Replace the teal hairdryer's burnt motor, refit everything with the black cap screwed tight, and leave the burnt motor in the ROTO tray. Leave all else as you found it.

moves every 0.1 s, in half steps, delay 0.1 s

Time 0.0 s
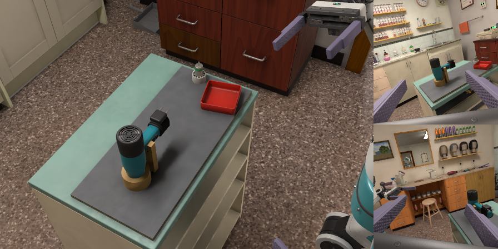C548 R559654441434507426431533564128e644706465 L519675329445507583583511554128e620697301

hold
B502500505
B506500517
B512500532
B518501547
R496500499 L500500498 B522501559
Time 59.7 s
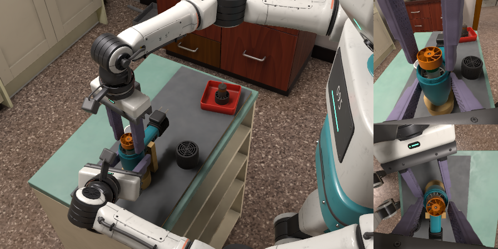C548 R461693408499600501422499562054e518633457 L462709411520552583597500476059e516682325

R499450504498498501516
R498452518493496504500
R497462536488496505500
R496486559481494510500
R494506575476492513500
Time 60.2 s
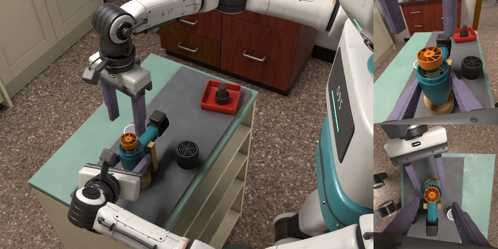C548 R461681414495600494420500560070e520628463 L462709411520552583597500476059e516682325

R493518587474492514500
R493522589471490516500
R495524587471490516500
R497528582471490516500
R495542565471490516500
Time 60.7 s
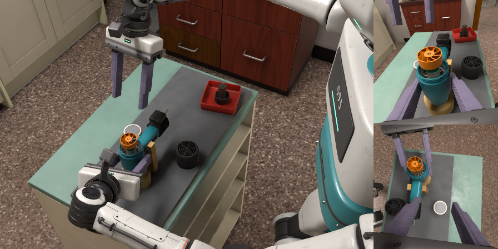C548 R459687438483593468415502552070e534638491 L462709411520552583597500476059e516682325

R495558546471490516500
R495574521473490516500
R497584505473490516500
R497584497473492516500
R497574495478494513500
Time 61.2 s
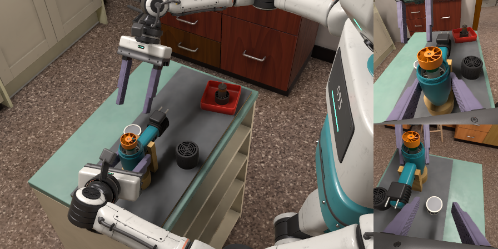C548 R458705446474578443410502543070e548653501 L462709411520552583597500476059e516682325

R499554496486494509500e511530497
R501532496490496506500
R500514498
hold
hold
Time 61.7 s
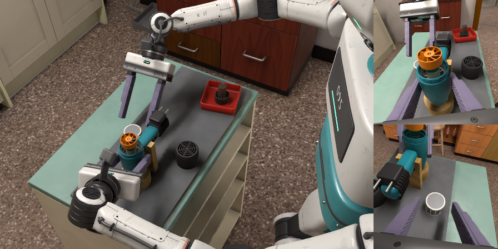C548 R458715445471569434408500540070e551661501 L462709411520552583597500476059e516682325

hold
R499506496500500500492
R496514491
R492528484
R491536477
R489536477
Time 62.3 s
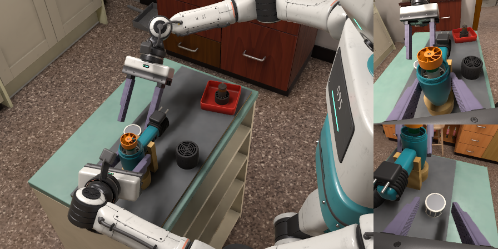C548 R457718443471569434408500540062e550662499 L462709411520552583597500476059e516682325

R490530481
R493520486
R496510493
R499504498
hold
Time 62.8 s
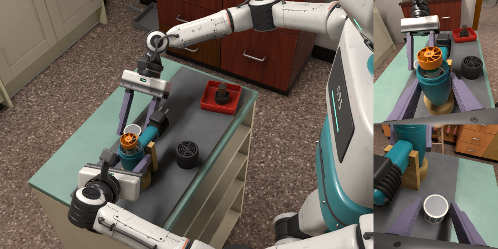C548 R455725438471569434408500540062e547666496 L462709411520552583597500476059e516682325

hold
R500500500500500500484
hold
hold
hold
hold
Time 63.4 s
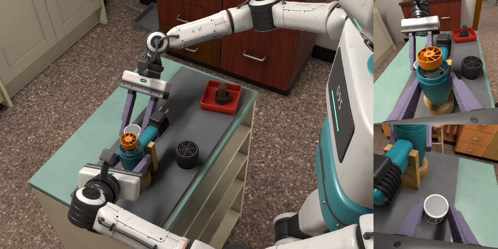C548 R455725438471569434408500540047e547666496 L462709411520552583597500476059e516682325

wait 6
R498494500
R498484500
R500462500500502500500
R500442500500504500500
R498422501500506500500
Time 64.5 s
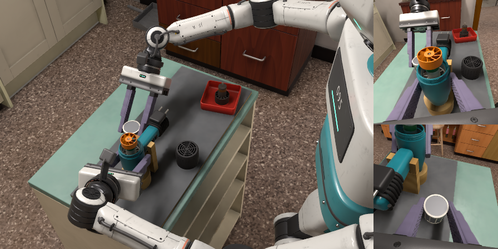C548 R455719438471569434409500541047e548664497 L462709411520552583597500476059e516682325

R498408500500508500500
R499404496500508500500
R501406488500510500500
R502416467500510500500
R506430448500510500500
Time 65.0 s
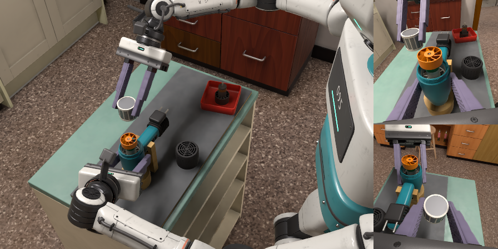C548 R455695436465569437413500549047e550654502 L462709411520552583597500476059e516682325

R509442428498510500500
R512450416498510500500
R513456413498510500500
R512464416500510500500
R508480432500510500500e477480484
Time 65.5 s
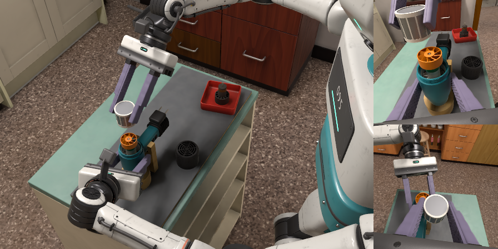C548 R458680415459569441418500557047e546648501 L462709411520552583597500476059e516682325

R506498450498508500500
R505510472498506500500
R503516488
R500512498
hold
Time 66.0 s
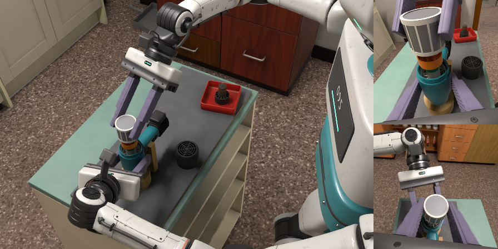C548 R459681406456569443421500561047e542646497 L462709411520552583597500476059e516682325

hold
hold
R498504500
R498508500
R499514498
R499520498
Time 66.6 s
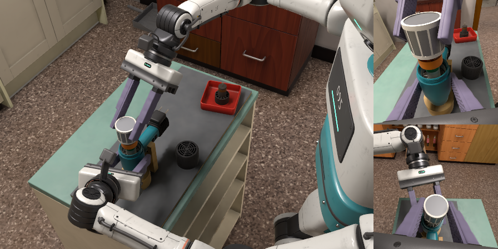C548 R459682406456569443421500561047e542646497 L462709411520552583597500476059e516682325

R498528500
R500532500
R500534500
R500532500500502500500
R500524500
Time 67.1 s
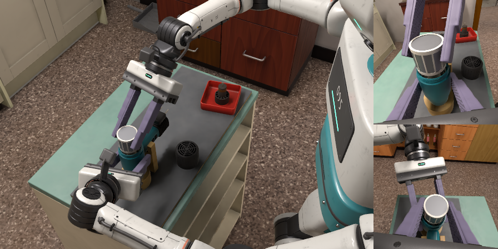C548 R459690406456569443421500561047e542650497 L462709411520552583597500476059e516682325

R500514500500500500517
R498506500
hold
R500502500
hold
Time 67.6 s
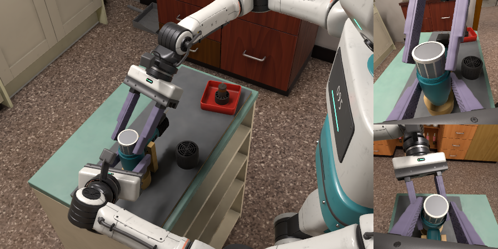C548 R459693406455569443421500562064e542651497 L462709411520552583597500476059e516682325

hold
R500498500
R501490502
R503480505504498501519
R506460508512490501500
R512444511520482503500
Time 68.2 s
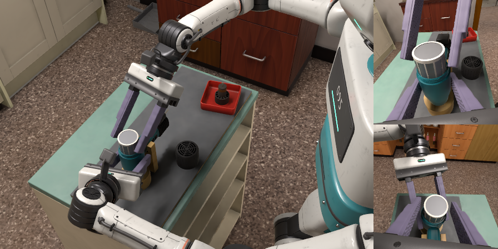C548 R460691406456569443421499561064e542650497 L462709411520552583597500476059e516682325

R525446514532472506500
R542460521540464506500
R563486528542458504500
R580512534543454502500
R590530538541452500500
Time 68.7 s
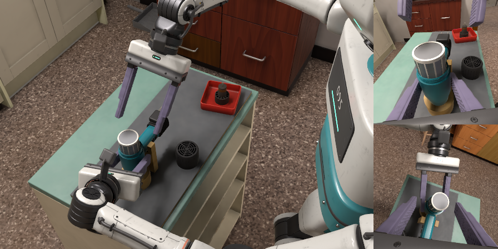C548 R469679411466583456408481533083e540639497 L462709411520552583597500476059e516682325

R590540538539450499500e513484513
R576552533538448497500
R559568527537448492500
R537586519535448490500
R518594512532448487500
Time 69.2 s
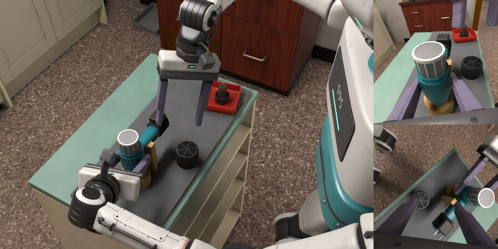C548 R491692421484596477405479479083e542637499 L462709411520552583597500476059e516681325

R508592508528450486500
R507582506523456489500
R503558505516470494500
R501534502511482497500
R500516500
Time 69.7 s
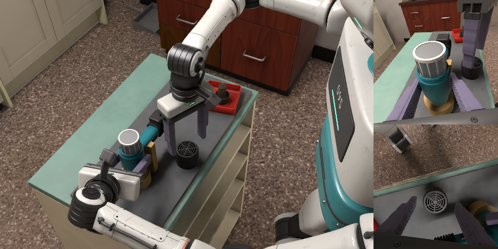C548 R494714423499600498421498439083e533643489 L462709411520552583597500476059e517681325

hold
R498500500500500500500
hold
hold
R500504500500500500492
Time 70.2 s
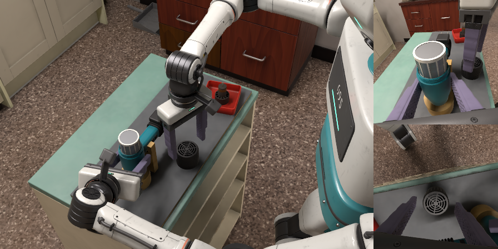C548 R494716423500600500424500436083e532644487 L462709411520552583597500476059e517681325

R500512500
R498524500
R498532500
R500534500
R500530502
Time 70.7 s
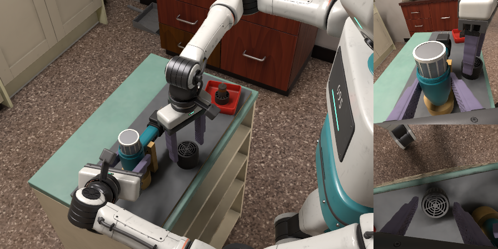C548 R494721423500600500424500436075e532646487 L462709411520552583597500476059e517681325

R500520502
R498510500500500500460
R498504500500500500460
R500502500500500500490
R500502500500500500490
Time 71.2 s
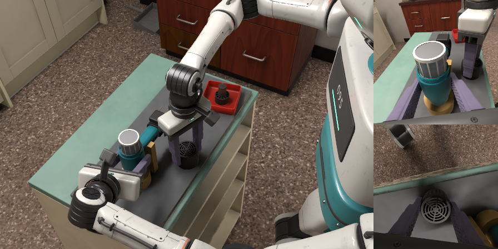C548 R493725423500600500424500436059e532648487 L462709411520552583597500476059e516681325

R500500500500500500490
R500496500
R500486500
R498470500500498500500
R500454500500494500500
R500436500500484500500e499460506
R500422500500476500500e499458504
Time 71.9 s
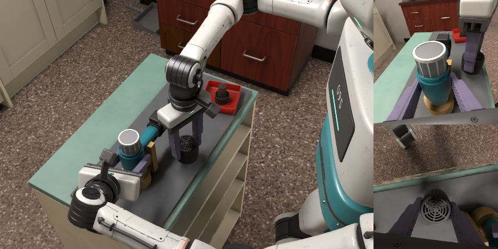C548 R493719423500600500425500434059e532645487 L462709411520552583597500476059e517681325

R500410500500466498500e500458502 Le499498498
R500404500500460498500e498454500 Le499502498
R500402500500456500500e500454498
R497404497500454500500
R485418492500456498500
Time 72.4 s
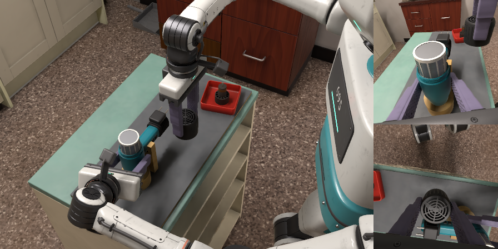C548 R493694423500600500451500413059e532633488 L462709411520552583597500476059e516682325

R469434484500456498500
R448460475500456500500
R430480467500454502500
R417494461500454502500
R411500460500456502500
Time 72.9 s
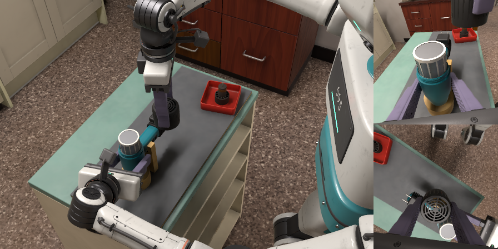C548 R481679417501600499496500400059e526626477 L462709411520552583597500476059e516682325

R417504461501460502500
R428504468501466504500
R448502477499476504500
R468502486499486504500
R485502494
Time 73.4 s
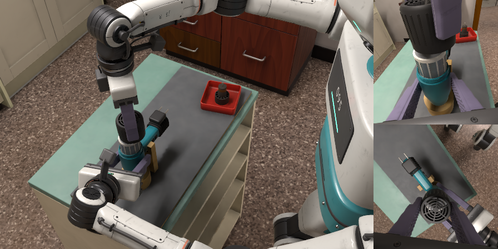C548 R463679408501600499527499404059e519626457 L462709411520552583597500476059e516682325

R494502499500498500500
hold
R500500500500500500500
hold
hold
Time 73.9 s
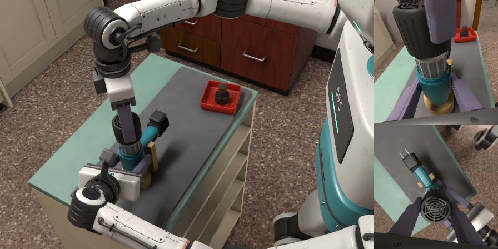C548 R461679408500600500529500404059e518626455 L462709411520552583597500476059e516682325

R498504501500494500500
R498508501500488500500
R498518501500484500500
R498528500502484500500
R498536500502490500500
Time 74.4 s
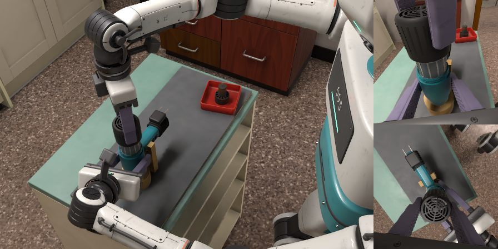C548 R461681408500600500536500407059e518626455 L462709411520552583597500476059e516682325

R500540500
R500534500
R498526500
R498518500
R500512500498504501500
